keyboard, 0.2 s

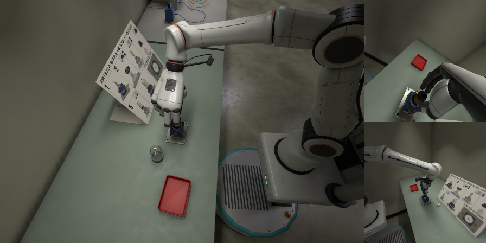R -15 591 389, 3 100 0, -27 0 -96, 33, tips 21 39 177, 34 93 178, 9 93 178, -14 57 86, -31 57 78. Base. Camera 722, 1 85 53, 100 -1 0

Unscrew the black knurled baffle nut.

> e21 x1 thumb 0 1 0 ring 0 2 4 little 0 0 2
